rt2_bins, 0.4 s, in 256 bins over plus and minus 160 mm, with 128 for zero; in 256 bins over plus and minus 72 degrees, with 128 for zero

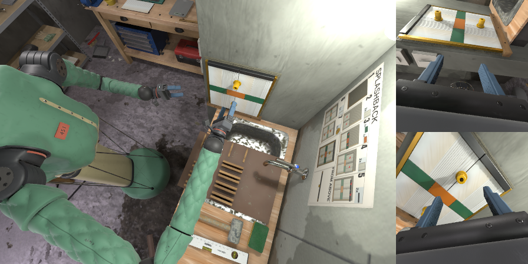R 849 21 318, 48 88 1, 45 -25 85, 80. L 612 239 198, 99 -12 0, 1 8 -100, 70. Base. Camera 735 -379 1053, -5 38 -93, 99 -12 -10

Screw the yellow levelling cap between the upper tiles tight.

1 128 128 128 128 128 128 69 128 128 128 128 128 128 94 128 128 128
